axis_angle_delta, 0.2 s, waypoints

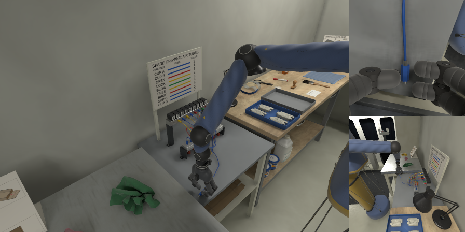R 611 157 31, 0 0 -100, -99 -10 0, 15, tips 0 -19 158, 15 18 160, -15 18 160. Base. Camera 175 685 941, 63 -55 -54, -69 -72 -7

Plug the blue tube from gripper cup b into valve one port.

position: 0.1 -0.4 -2.3; rotation: -0.01 -0.09 1.00 2.2; gripper: 1.5; thumb: 0.0 0.0 0.0; index: 0.0 0.0 0.0; middle: 0.0 0.0 0.0
base: 0.0 0.0 0.0
